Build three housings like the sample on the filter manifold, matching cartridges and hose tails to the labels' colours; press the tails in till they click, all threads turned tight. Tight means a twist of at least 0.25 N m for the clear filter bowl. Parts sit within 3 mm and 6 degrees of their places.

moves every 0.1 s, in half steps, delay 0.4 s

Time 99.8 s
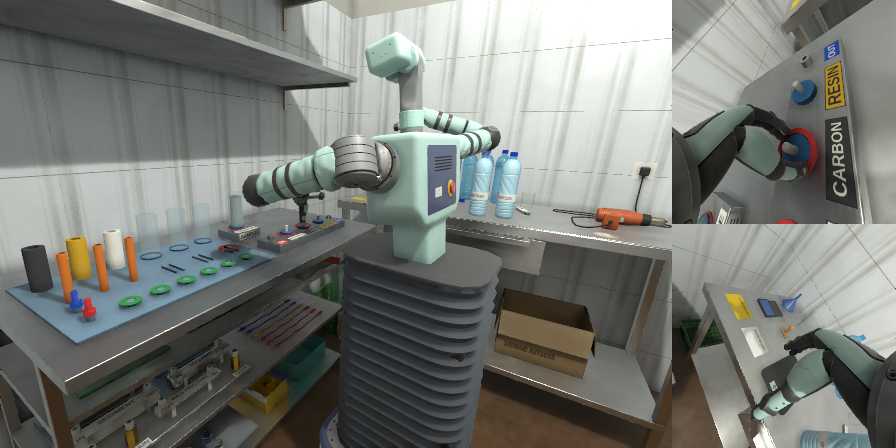C515 R579517614500600500511500599081t513490603i518589604m503590605e644494566 L470582563500600501514501401045t513489604i520433605m505431605e448535470

hold
Lt500500501
hold
L500510496t500502501i500497500m500496501
L500492496t500507500i500492500m500489501
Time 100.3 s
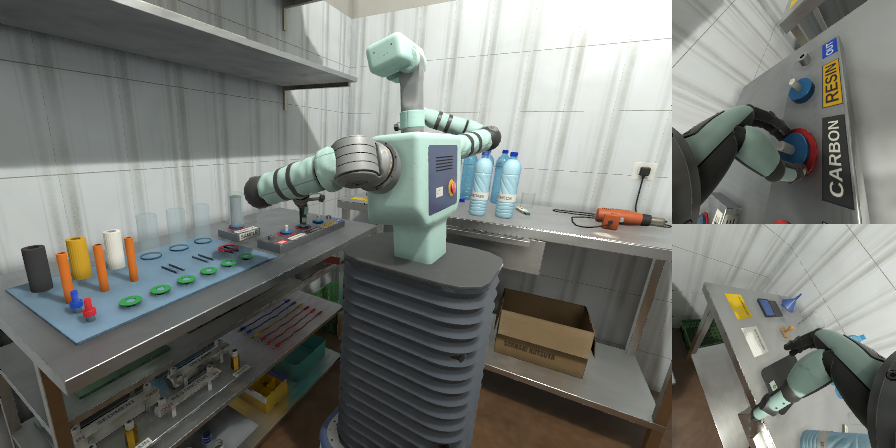C515 R579517614500600500511500599081t513490603i518589604m503590605e644494566 L470584564500600501514501401047t513491604i520432605m505432605e449536470

L500472496t501515499i500487500m500481501
L496450494t501517498i500489500m500482499
L494442489t500509499i500491500m500491499
L484456478m500498499
L466472463500502500500t500499501m500501500
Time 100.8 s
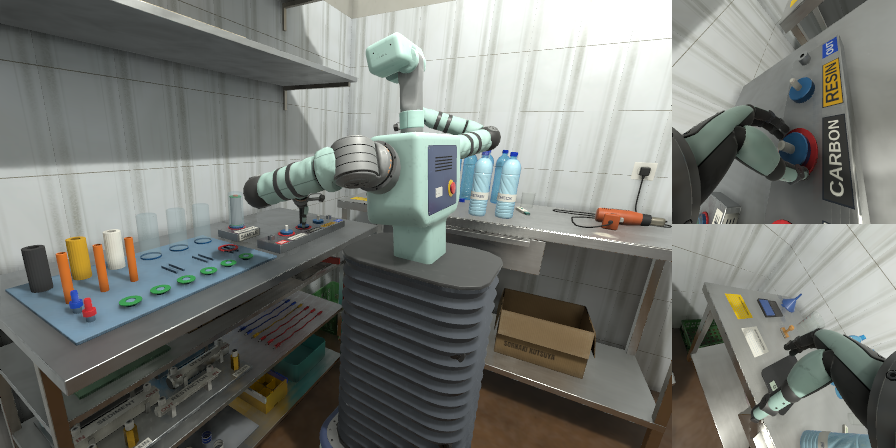C515 R578518615500600500511500599081t513490603i518589604m503590605e644494566 L469582564500600500514500401063t512499605i520423605m505422606e448535470

L447486446500506500500m500501500
L429494432500506500500
L423500422498506499500
L422502420498508499500
L421508422500508500500
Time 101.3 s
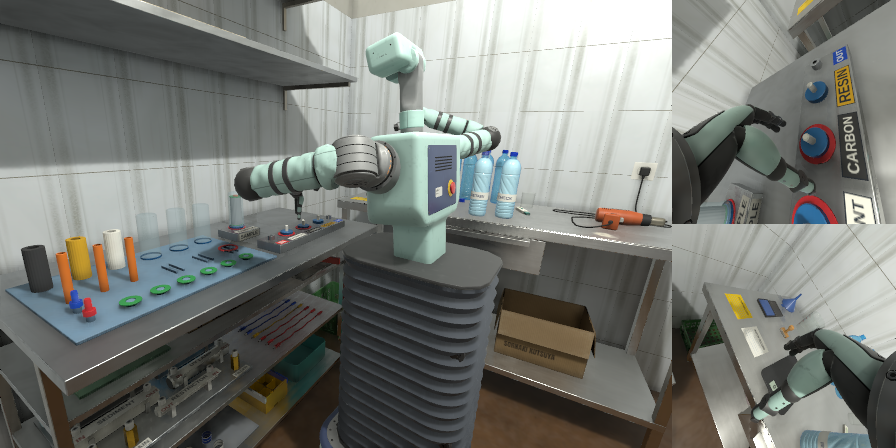C515 R579517614500600500511500599081t513490603i518589604m503590605e644494566 L462572556499600500512501401081t513508604i520414605m505414605e443529461

L421512422500506500500
L423514422500506500500
L423516422498506499500
L421516422498506499500
L423516422500508500500
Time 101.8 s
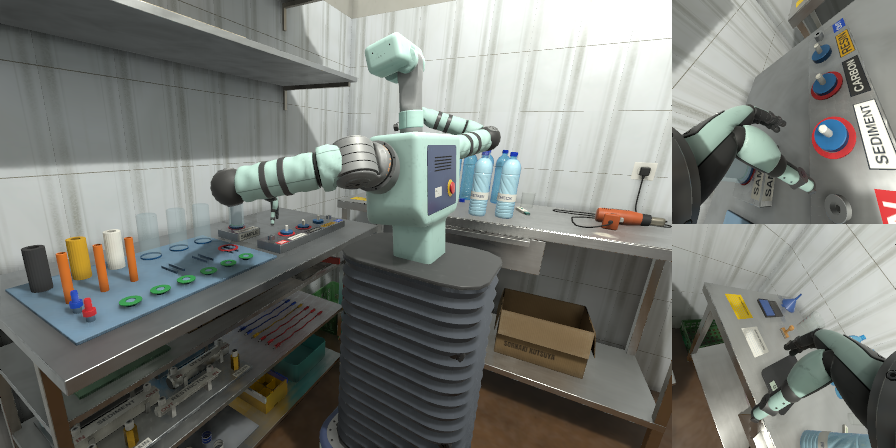C515 R578517614500600500511500599081t513490603i518589604m503590605e644494566 L440574535500600500506500400080t513507604i520414605m505414605e437529438

L426518426499508502500
L436522432499506502500
L456524452
L475524474
L490514489
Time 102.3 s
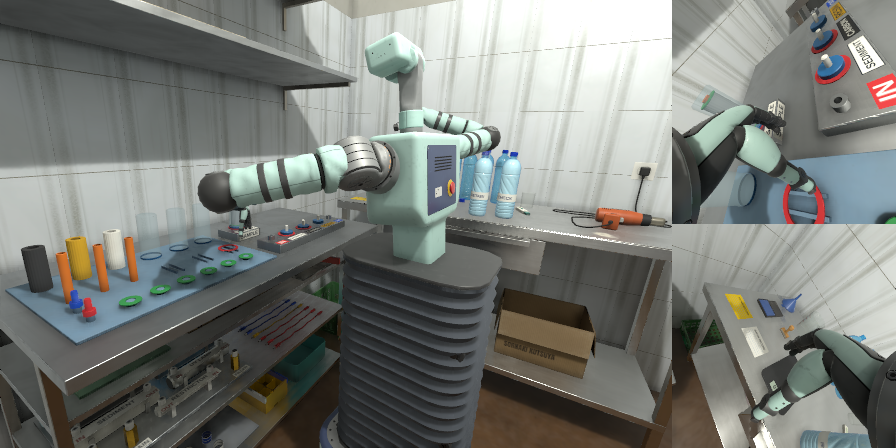C515 R578517614500600500511500599081t513490603i518589604m503590605e644494566 L419579514500600500499500400080t513507604i520414605m505414605e438529422

L497502497
L501498498
L503498499500502500500
hold
hold
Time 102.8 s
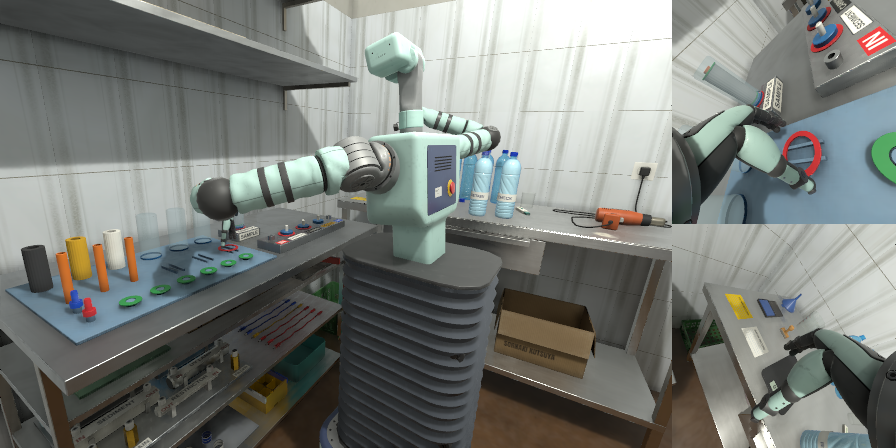C515 R578517614500600500511500599081t513490603i518589604m503590605e644494566 L412585507500600500498500400080t513507604i520414605m505414605e440531418

L501508498
L501520498
L501522498
L501516498
L503508499
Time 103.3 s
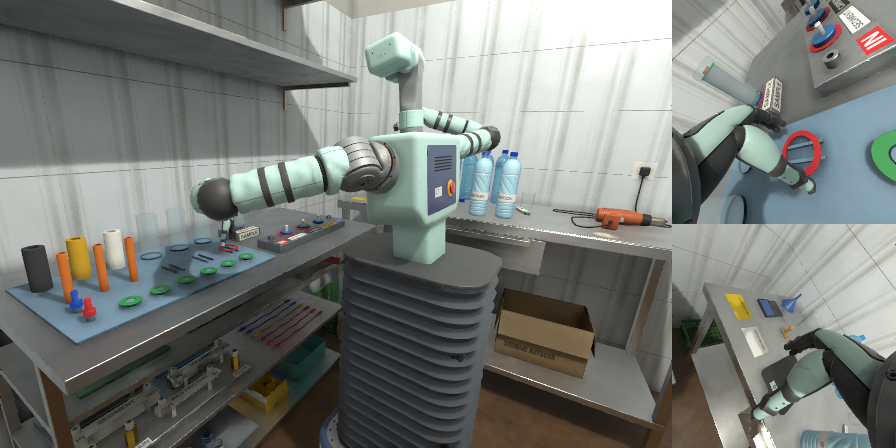C515 R578517614500600500511500599081t513490603i518589604m503590605e644494566 L412586507500600500497500400080t513507604i520414605m505414605e440532419

hold
hold
hold
Lt500494500i500506500m500506500
Lt500489500i500511500m500512500
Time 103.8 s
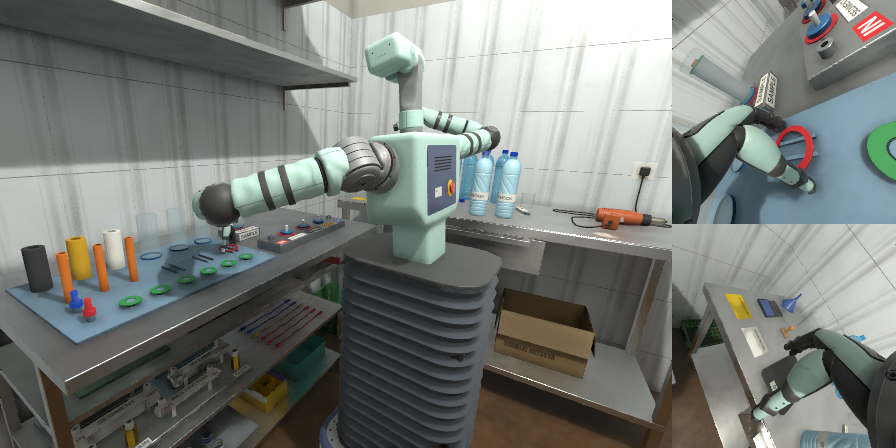C515 R578517614500600500511500599081t513490603i518589604m503590605e644494566 L412590507500600500497500400080t513507604i520414605m505414605e440534419

Lt500489500i500511500m500512500
L501498498t500498500i500499500m500502500
Lt500494500i500501500m500502500
Lt500491500i500503500m500503500
Lm500504500
Lt500491500i500505500m500507500
Li499505500m500508500
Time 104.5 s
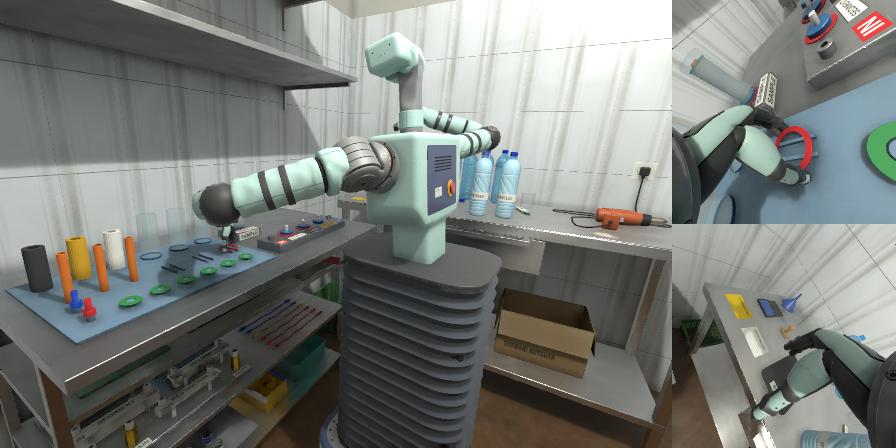C515 R578517614500600500511500599081t513490603i518589604m503590605e644494566 L412590507500600500497500400064t513499605i520422606m505423605e440534419

Lt500491500i499505500
hold
L501490498t500490500m500506499
L501480498
L503470499
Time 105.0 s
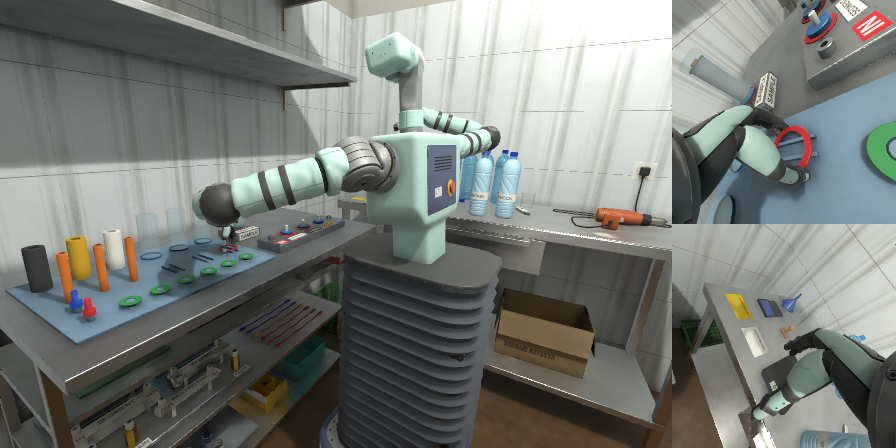C515 R578517614500600500511500599081t513490603i518589604m503590605e644494566 L412590507500600500497500400060t513496605i520425605m505424605e440534419

L504466502
L514466513
L532468532
L551470553
L566474568
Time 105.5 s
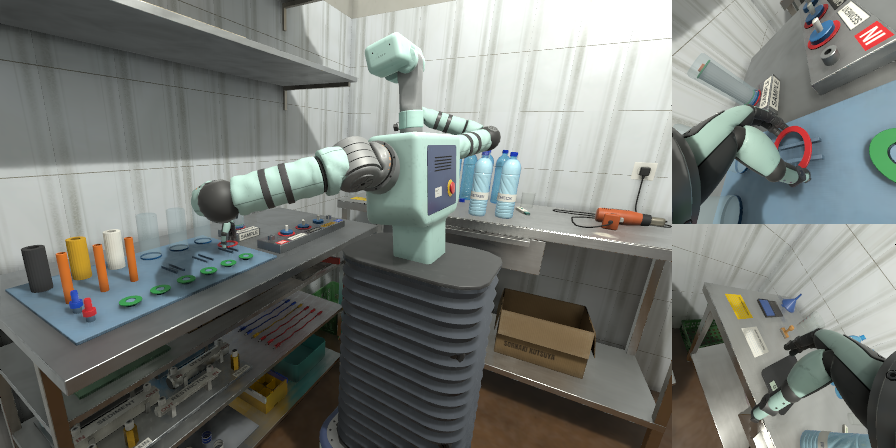C515 R578517614500600500511500599081t513490603i518589604m503590605e644494566 L412585508500600500497500400059t513497605i520425605m505424605e440532419

L573476578
L575476579
L575476577
L575476577
L575480579
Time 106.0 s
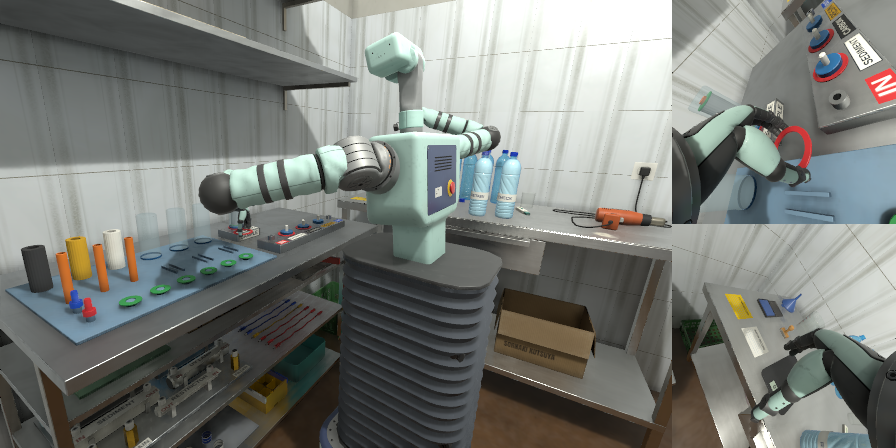C515 R578517614500600500511500599081t513490603i518589604m503590605e644494566 L426578523500600500497500400059t513496605i520425605m505424605e438529428

L575486579
L576490579
L576494579
L575494579
L575494577
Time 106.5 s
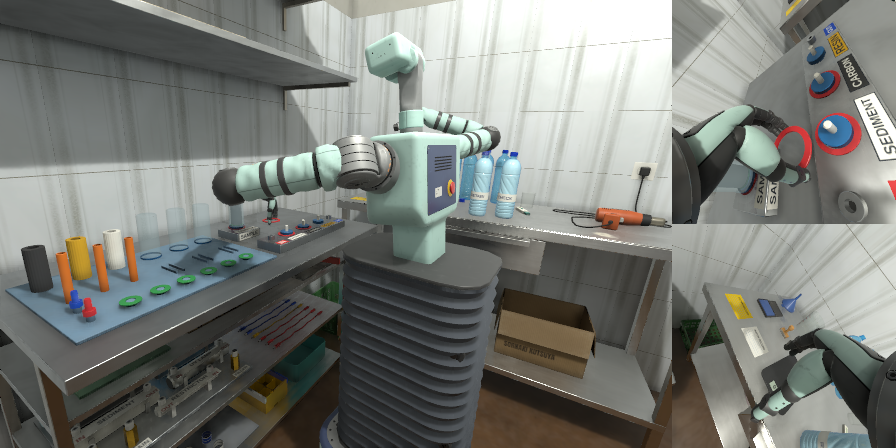C515 R578517614500600500511500599081t513490603i518589604m503590605e644494566 L447573545500600500497500400059t513496605i520425605m505424605e439529449

L575494577
L575494577
L572498575
L567502571
L555506555
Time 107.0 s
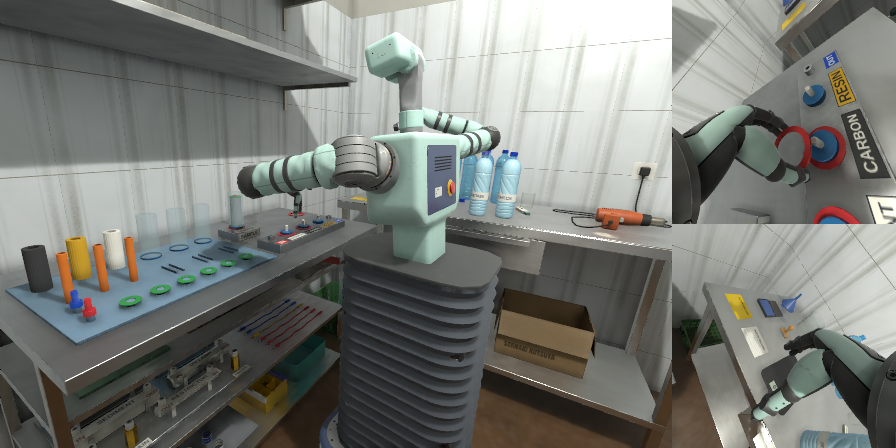C515 R578517615500600500511500599081t513490603i518589604m503590605e644494566 L467572568500600499497499400059t513496605i520425605m505424605e448528473

L534514532
L515514515
hold
hold
hold
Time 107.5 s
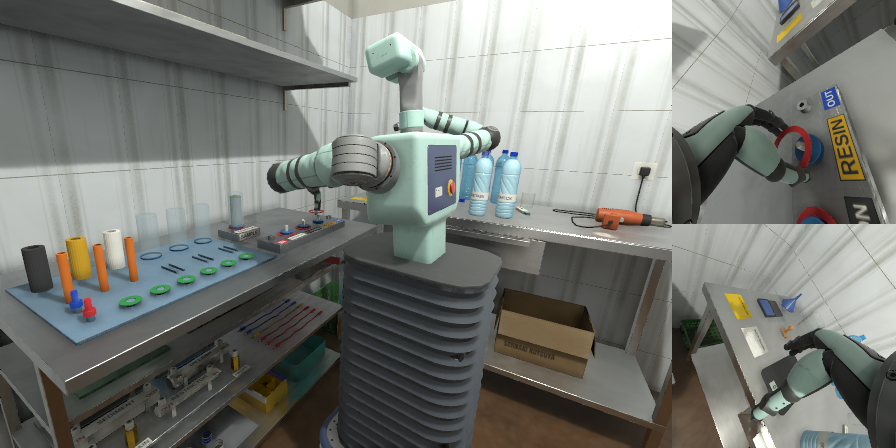C515 R579518615500600500511500599081t513490603i518589604m503590605e644494566 L483575585500600499497499400059t513496605i520425605m505424605e463528490

hold
L499508497500500496500
L497518497500500491500
L495520496499500488500
L495520496499500487500
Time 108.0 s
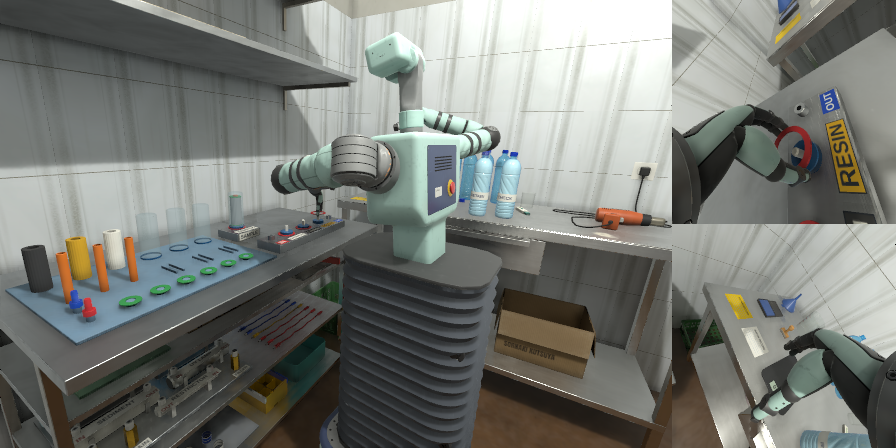C515 R578517614500600500511500599081t513490603i518589604m503590605e644494566 L484576586500600500497500400059t513496605i520425605m505424605e464529491

L497518497e504508500
L501514498499500497500
L503506497
L506500496
hold
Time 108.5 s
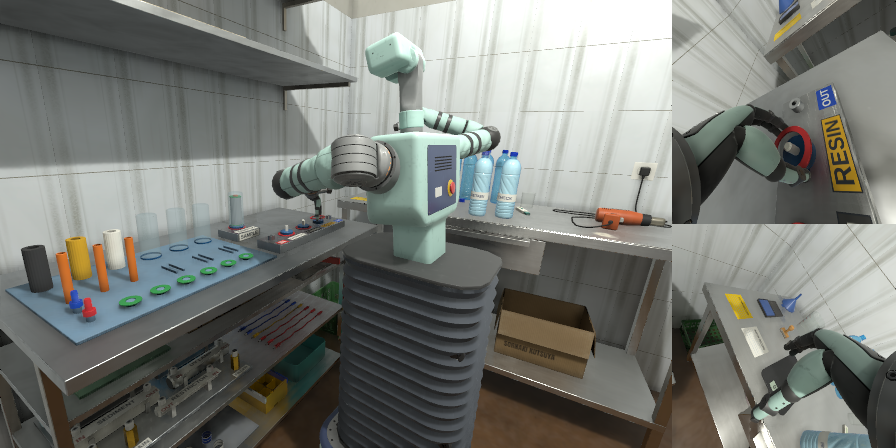C515 R578517614500600500511500599081t513490603i518589604m503590605e644494566 L483582586509600499497499400059t513496605i520425605m505424605e465533490

L502496496502500501500
L503498497501500512500
L505502498501500522500
L503504497501500518500
L502502496
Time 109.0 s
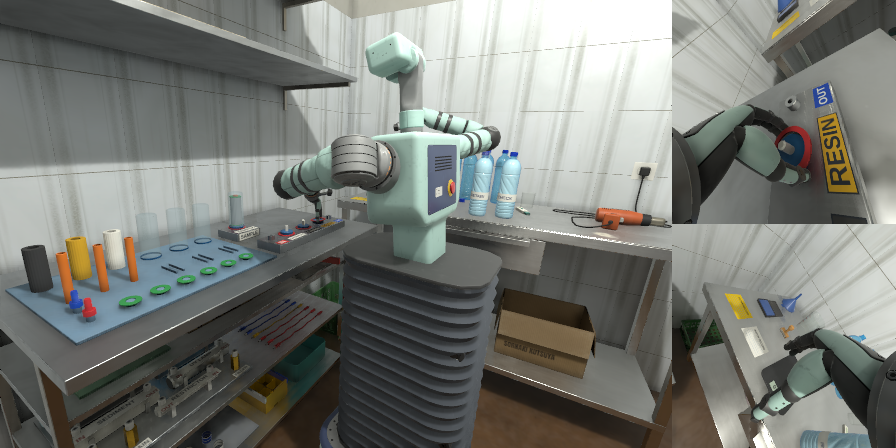C515 R579517614500600500511500599081t513490603i518589604m503590605e644494566 L484583586509600499497499400059t513496605i520425605m505424605e465533490

L499502497
L499500497
hold
hold
Lt500495500i500502500m500503500
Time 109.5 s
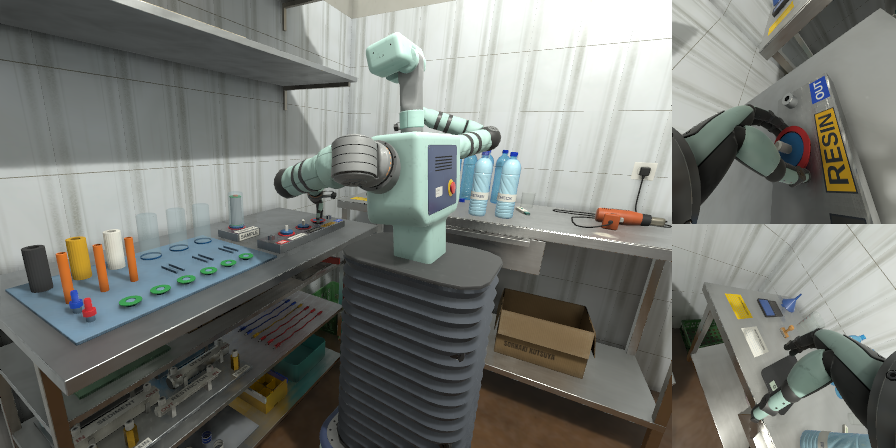C515 R579517614500600500511500599081t513490603i518589604m503590605e644494566 L484584586498600499497499400059t513497605i520425605m505425605e466532491

Lt500499500i500499500m500500501
Lt500501500m500499500
Lt500501500i500498500m500498500
Lt500502500i500498500m500498499
L501494498500502500500i500498500m500498500
L502488496
L500480496501500498500
L499478497502498496500i500499500
L499482497
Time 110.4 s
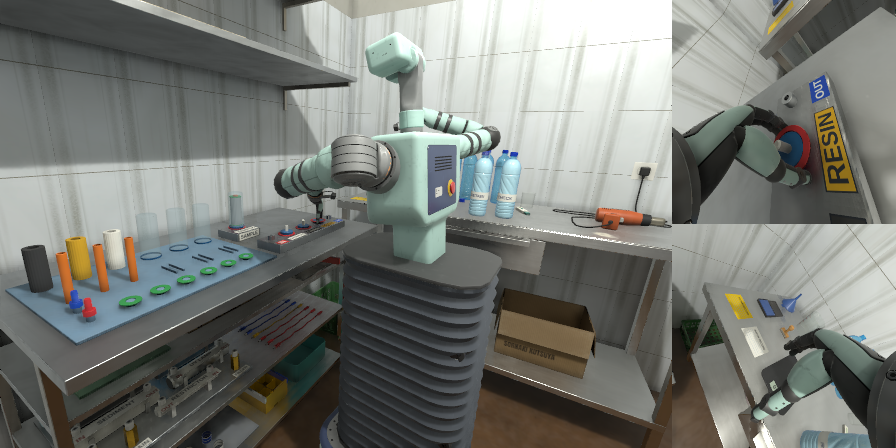C515 R578517615500600500511500599081t513490603i518589604m503590605e644494566 L484585586498600499497499400064t513499604i520423605m505422605e466532491

L500488496
hold
L501496498
hold
Lt500496500i500503500m500503500
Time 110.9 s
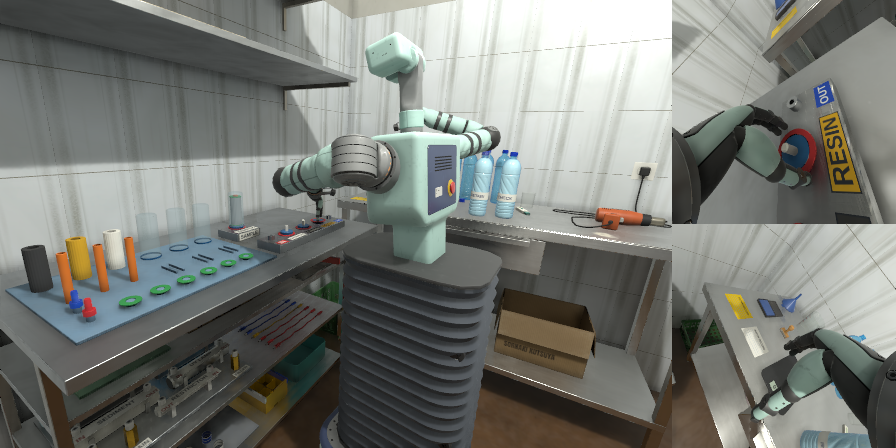C515 R578517614500600500511500599081t513490603i518589604m503590605e644494566 L484581586500600500497500400066t513500604i520421605m505421605e465531491

L500496496501500498500t500494500i500505500m500505500
L499496497i500505500m500505500
Lt500495500i500505500m500505500
Lt500495500i500505500m500505500
Li500505500m500505500
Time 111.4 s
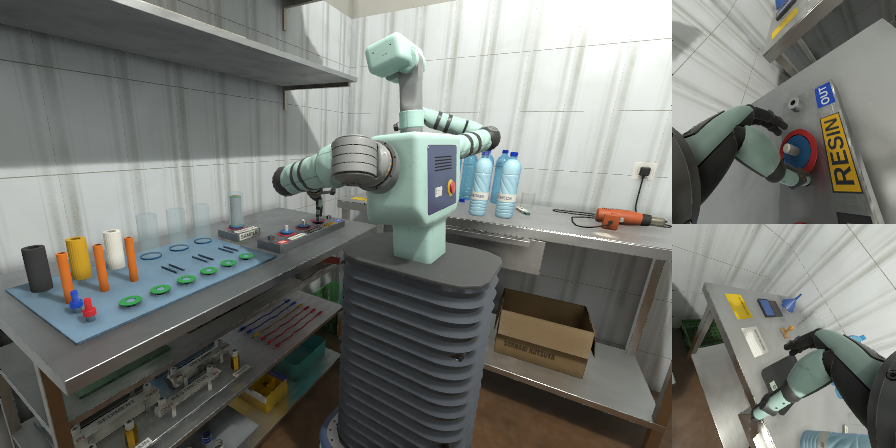C515 R579517615500600500511500599081t513490603i518589604m503590605e644494566 L484580586500600500497500400063t513498604i520423605m505422605e464531491

L502498496t500493500
L502504496t500499500
L499512497
L499514497
L500514496
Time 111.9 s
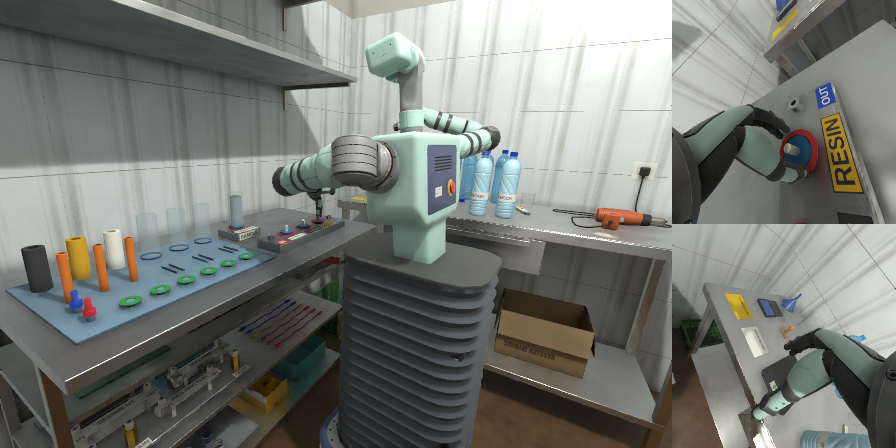C515 R578517614500600500511500599081t513490603i518589604m503590605e644494566 L483580586500600500497500400048t513491604i520431605m505430605e465531491

L502516496
L501516498t499501500i500499500m500500501
L499514497
hold
hold
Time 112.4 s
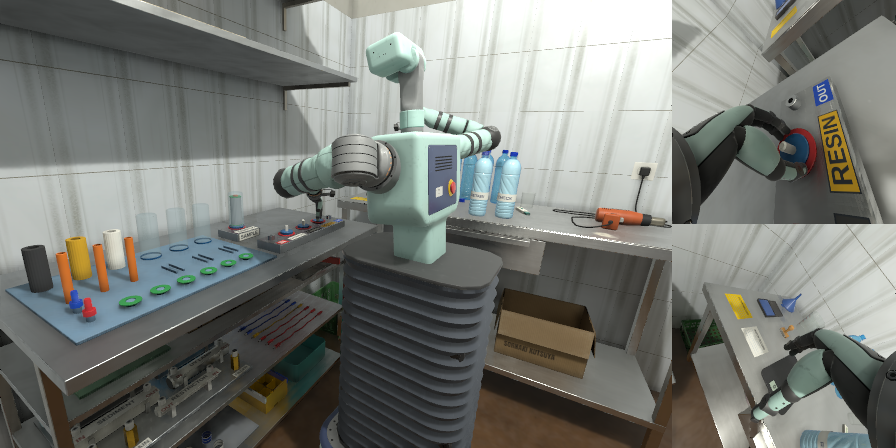C515 R579517614500600500511500599081t513490603i518589604m503590605e644494566 L484583586500600500497500400046t513490604i520432605m505431605e465532491

L499492497t499502500i500498500m500496501
L499474497
L498452495
L497442488502498501500
L491454476502496501500t501500500m500500499
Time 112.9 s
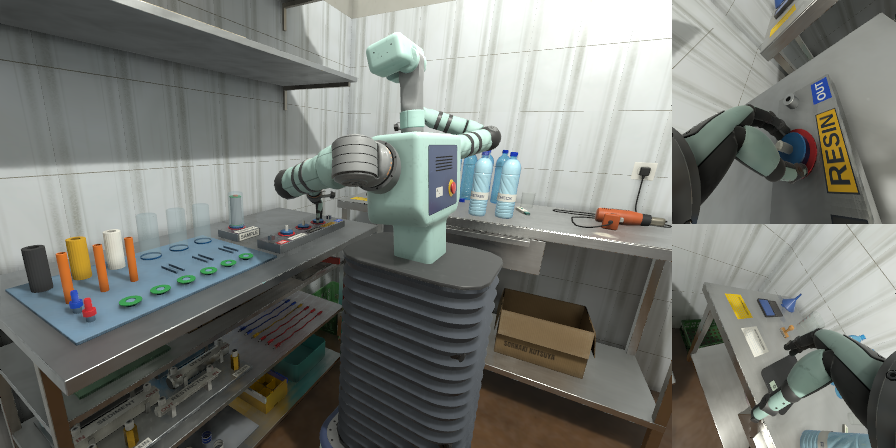C515 R579517614500600500511500599081t513490603i518589604m503590605e644494566 L484584586500600500497500400047t513491604i520431605m505432605e466533491

L484470462500494500500
L468484442498490499500m500501500e452490455
L455492423500486500500e442494437
L449496412500484500500
L447496407498484499500
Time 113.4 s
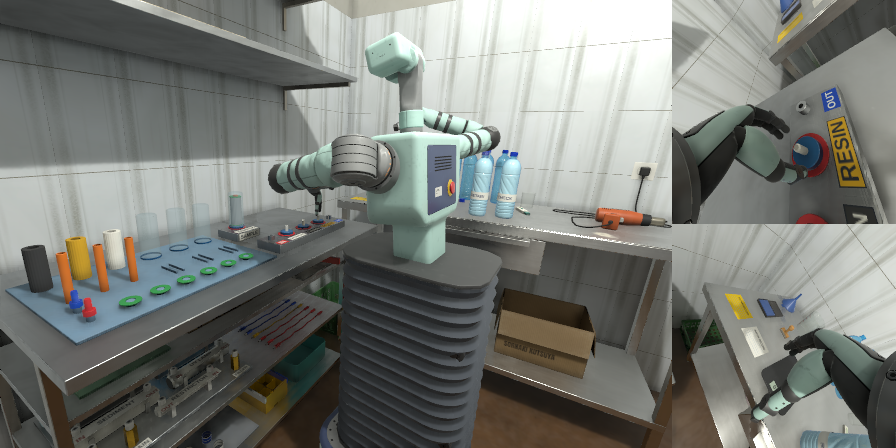C515 R579517614500600500511500599081t513490603i518589604m503590605e644494566 L482574583500600501499501400051t512492604i520429605m505429605e459528487

L448498405498484499500
L448498405498484499500
L448498405498482499500
L445498406498482499500
L445498406498484499500
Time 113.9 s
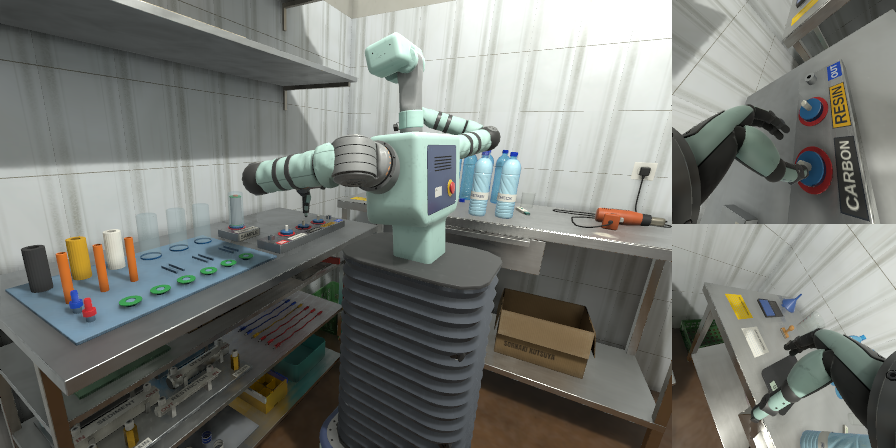C515 R578517614500600500511500599081t513490603i518589604m503590605e644494566 L469572561500600501513501401050t513492604i520429605m505430605e444527466

L448500405498484499500
L448502405500484500500
L448504405500484500500
L448508405498484499500
L450510406498482499500
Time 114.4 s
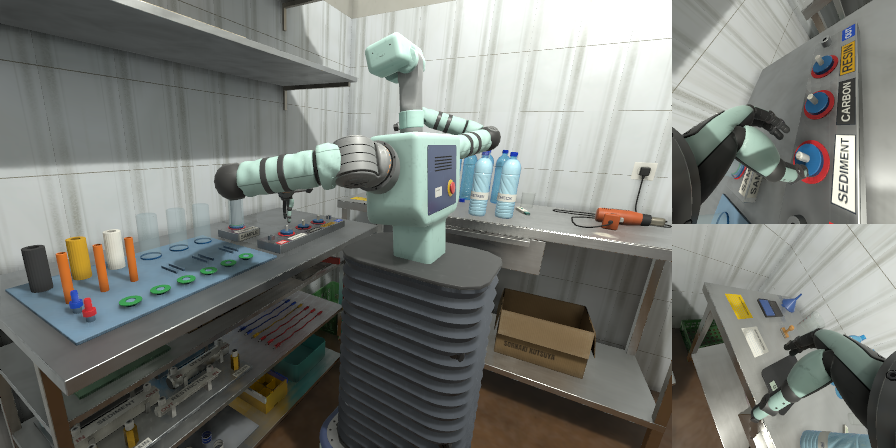C515 R578517614500600500511500599081t513490603i518589604m503590605e644494566 L455572536500600500528500404050t513492604i520429605m505430605e437525440

L451510407498482499500
L451510407497484501500
L450508406499484502500
L451508407500484500500
L451510407500484500500
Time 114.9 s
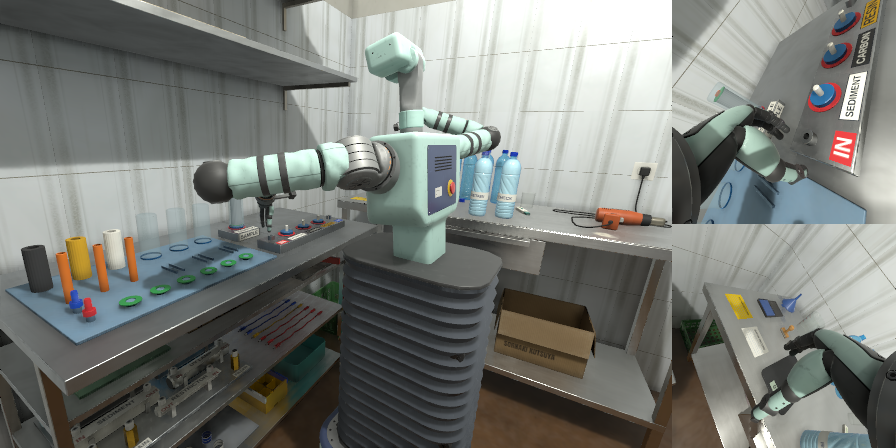C515 R578517614500600500511500599081t513490603i518589604m503590605e644494566 L441574510500600501543500410050t513492604i520429605m505430605e439521413

L451510407498484499500
L451510407498484499500
L451510408499484502500
L455512414499484502500
L459514423500486500500
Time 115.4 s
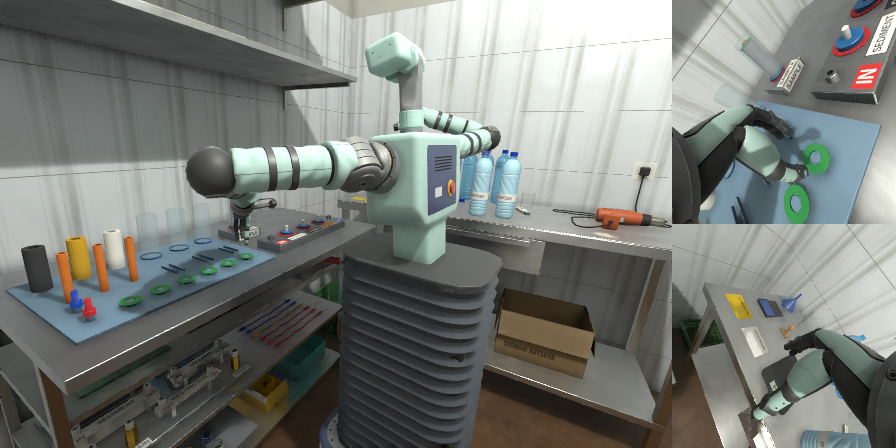C515 R578517614500600500511500599081t513490603i518589604m503590605e644494566 L427578485500600501557500417050t513492604i520429605m505430605e448512392

L473520447500490500500
L485522469
L495512487
L500502496
hold
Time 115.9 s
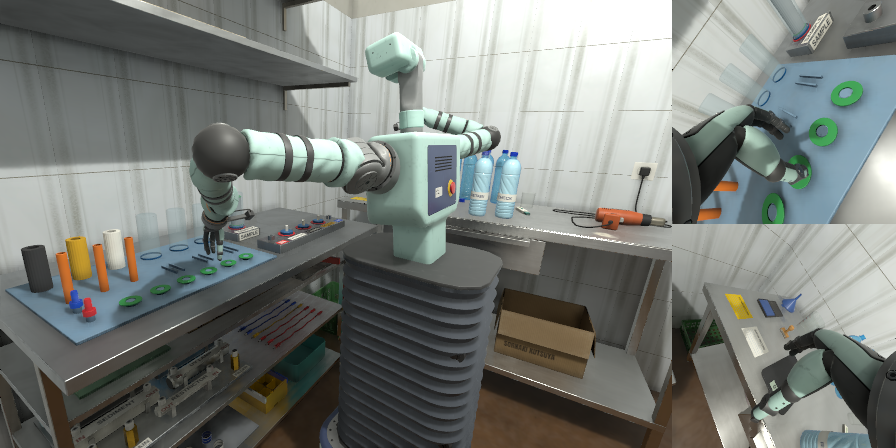C515 R578517614500600500511500599081t513490603i518589604m503590605e644494566 L415582462500600501568500426050t513492604i520429605m505430605e455504383

hold
hold
hold
L502496501
L503496503
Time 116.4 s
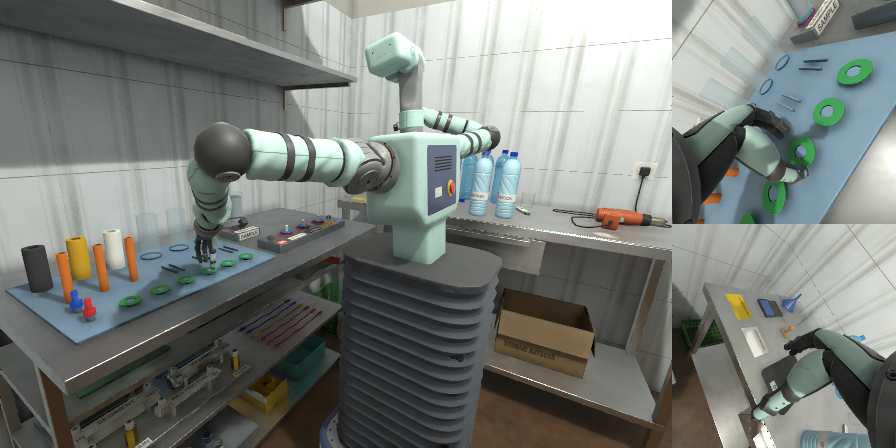C515 R578517614500600500511500599081t513490603i518589604m503590605e644494566 L413585459500600500568500427050t513492604i520429605m505430605e455505383

hold
hold
L501498498
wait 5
L503508499
L503520499
L503522499
L503518499e493508506
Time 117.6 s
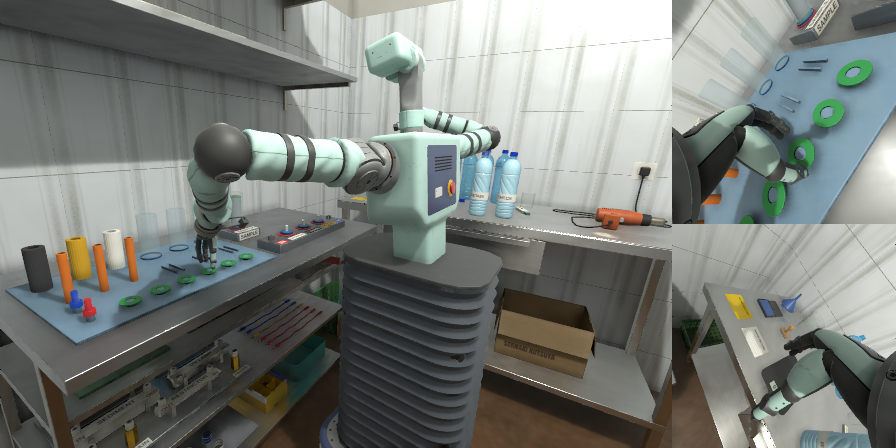C515 R578517614500600500511500599081t513490603i518589604m503590605e644494566 L413585460500600500568500427050t513492604i520429605m505430605e455505383

hold
L501500498
hold
hold
Lt500496500i500503500m500503500
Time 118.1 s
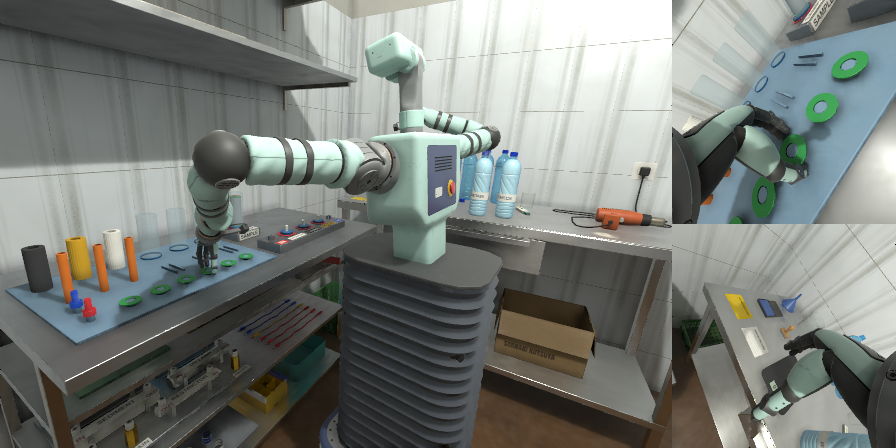C515 R578517614500600500511500599081t513490603i518589604m503590605e644495566 L414590460500600500568500427050t513492604i520429605m505430605e454508384

Lt500494500i500505500m500505500
Li500505500m500505500
Lt500495500i500505500m500505500
Lt500501500i500502500m500501500
Lt500497500m500502499
hold
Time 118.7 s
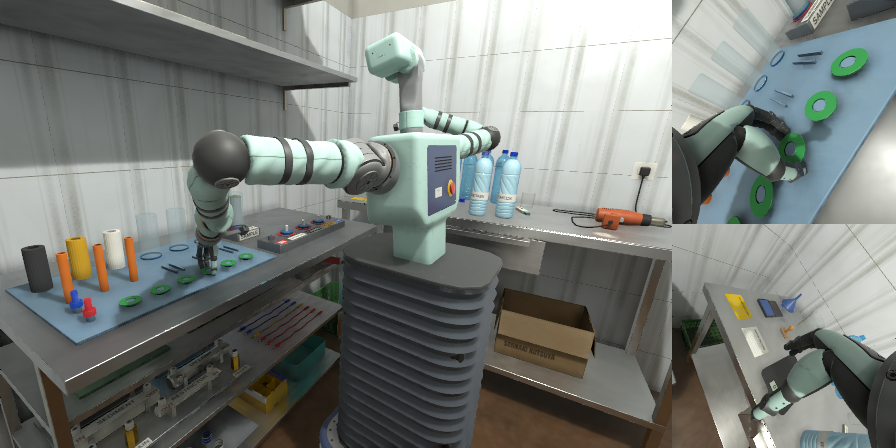C515 R578517614500600500511500599081t513490603i518589604m503590605e644495566 L414590460500600500568500427042t513488604i520433605m505433605e454508384

Lt500495500i500501500
Lm500502500
Li500502500
Lm500503500
L500496500
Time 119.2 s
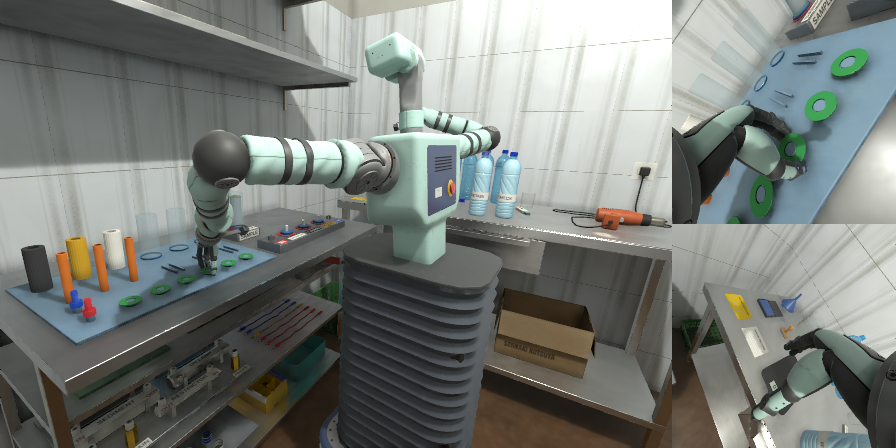C515 R578517614500600500511500599081t513490603i518589604m503590605e644495566 L414590460500600500568500427040t513487604i520435605m505434605e454508384

L502486501
L503474499
L502468501
L506466507
L516468524500502500500
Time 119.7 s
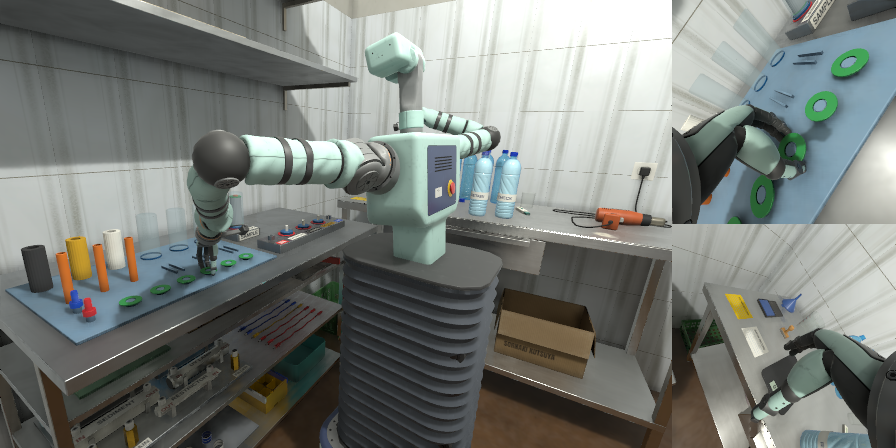C515 R578517614500600500511500599081t513490603i518589604m503590605e644495566 L414589460500600500568500427040t513487605i520436605m505435605e454507384

L527472549500504500500
L538476572500506500500
L546478588500508500500
L550480594500510500500
L552480595500510500500
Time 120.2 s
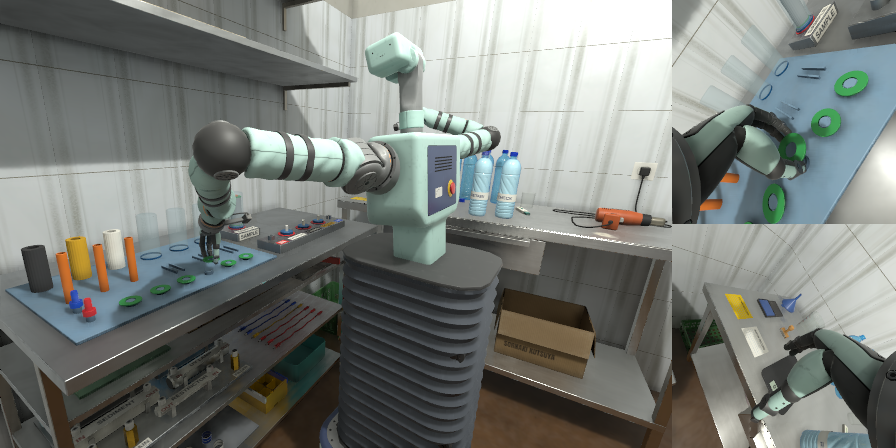C515 R578517614500600500511500599081t513490603i518589604m503590605e644494566 L417581466500600500567500426040t513487605i520436605m505435605e454505385

L552480595500508500500
L550480594502508501500
L550482594503510499500e468528587
L552484595501510498500
L552486595500508500500
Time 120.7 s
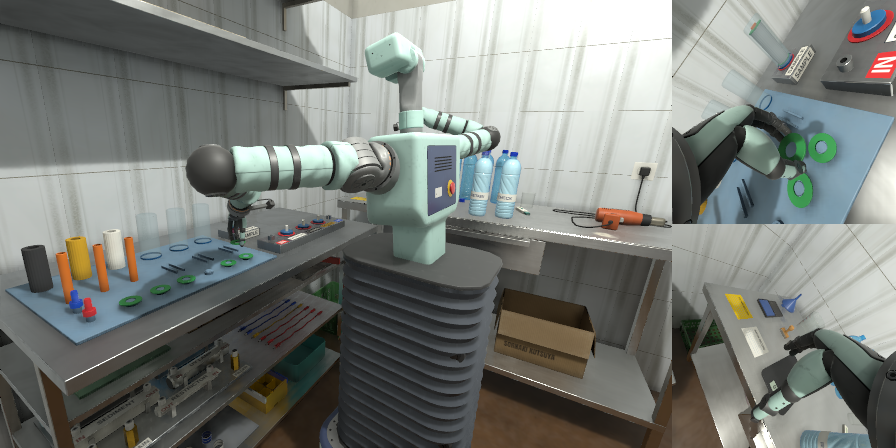C515 R578517614500600500511500599081t513490603i518589604m503590605e644494566 L430576491500600499561499421040t513487605i520436605m505435605e444516400

L550486594502508501500
L550488594502510501500
L551488592502510501500
L547492586502508501500
L541498575501506498500
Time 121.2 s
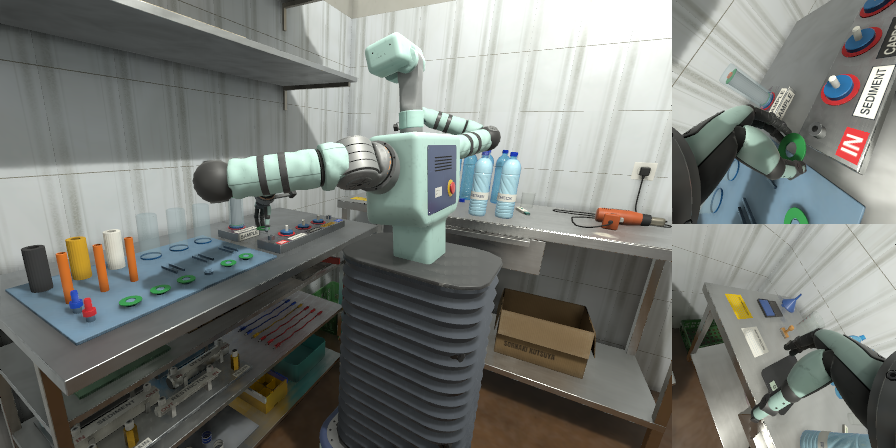C515 R578517614500600500511500599081t513490603i518589604m503590605e644494566 L443573518500600500554500416040t513487605i520436605m505435605e437524426

L529508552501506498500
L517514527
L508510508
L503502499502500501500
hold
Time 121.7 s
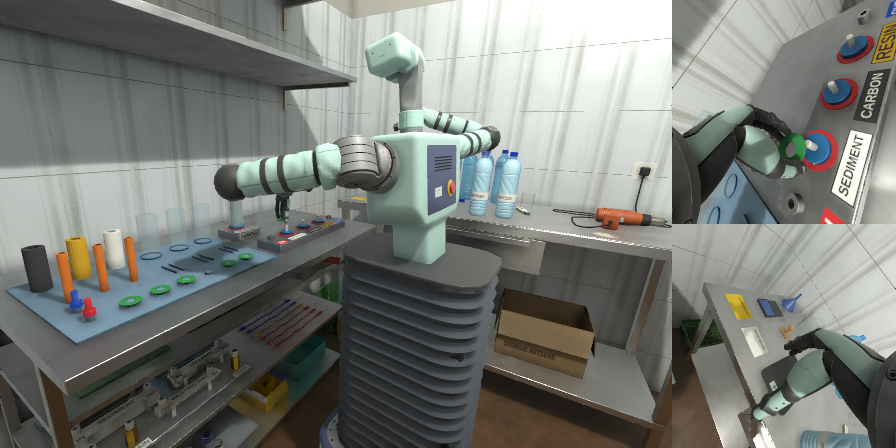C515 R579518615500600500511500599081t513490603i518589604m503590605e644494566 L455573540500600499548499412040t513487605i520436605m505435605e439527450

hold
hold
hold
hold
L498496495
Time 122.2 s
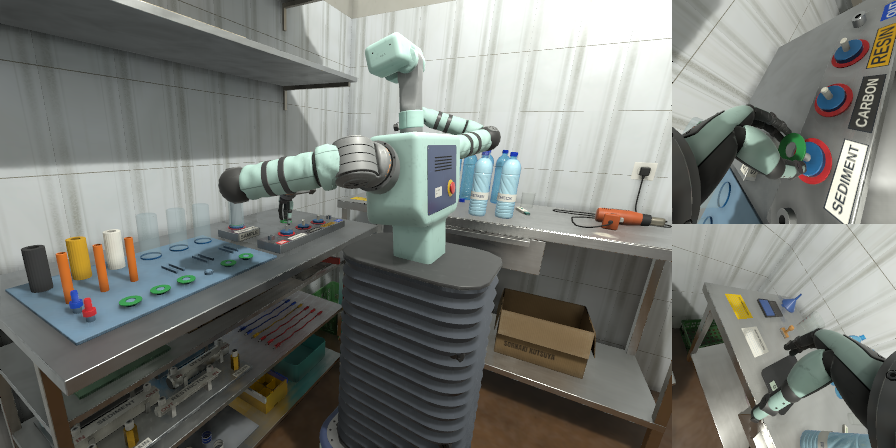C515 R578517614500600500511500599081t513490603i518589604m503590605e644494566 L456574542500600500547500412040t513487605i520436605m505435605e439529451

hold
hold
hold
L506506496
L510512493
L507508494
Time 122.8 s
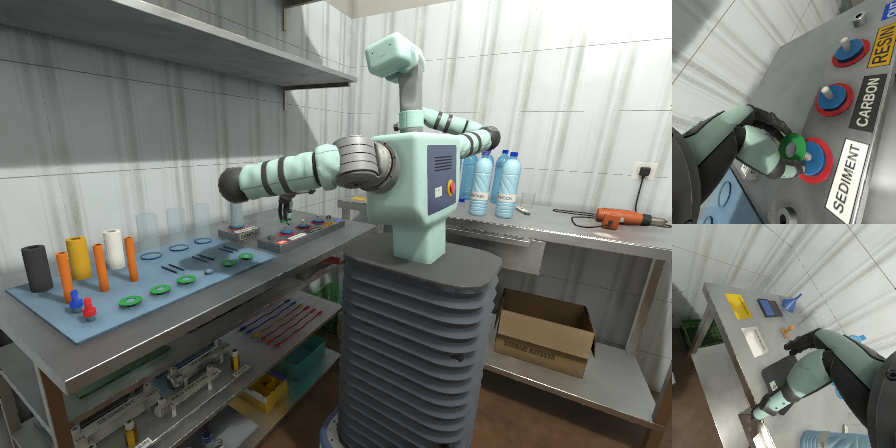C515 R578517614500600500511500599081t513490603i518589604m503590605e644494566 L455574541500600500547500412040t513487605i520436605m505435605e439529451

hold
hold
hold
L500510496
L500522496
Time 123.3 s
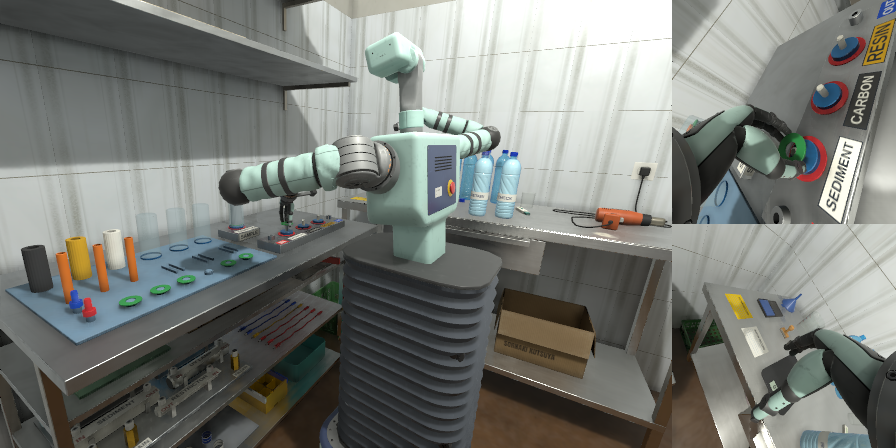C515 R578517614500600500511500599081t513490603i518589604m503590605e644494566 L457576541500600500547500412040t513487605i520436605m505435605e439530451

L499524497
L499520497
hold
hold
hold
